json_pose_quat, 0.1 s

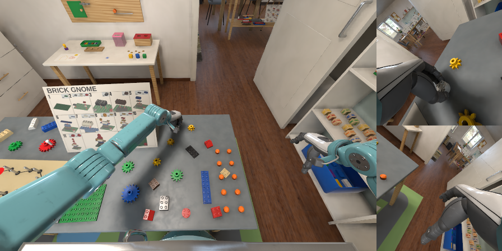R 389 -400 146, 0 0 -100, 99 -15 0, 96, tips 15 -12 123, 21 106 124, 4 106 125. L 610 63 20, 1 0 -100, -90 43 -1, 27, tips 15 -25 124, 24 -67 126, 6 -67 126. Base. Head 0 52. Camera 138 0 633, 62 0 -78, 0 -100 0
{"right": {"position": [0.389, -0.400, 0.146], "rotation": [0.001, 0.757, 0.654, 0.000], "gripper": 0.096, "thumb": [0.015, -0.012, 0.123], "index": [0.021, 0.106, 0.124], "middle": [0.004, 0.106, 0.125]}, "left": {"position": [0.610, 0.063, 0.020], "rotation": [0.001, -0.532, 0.847, -0.004], "gripper": 0.027, "thumb": [0.015, -0.025, 0.124], "index": [0.024, -0.067, 0.126], "middle": [0.006, -0.067, 0.126]}, "base": [0.000, 0.000, 0.000], "head": [0.000, 0.901]}

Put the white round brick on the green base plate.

{"left": {"gripper": 0.011, "thumb": [0.015, -0.026, 0.123], "index": [0.024, -0.066, 0.125], "middle": [0.006, -0.066, 0.125]}}
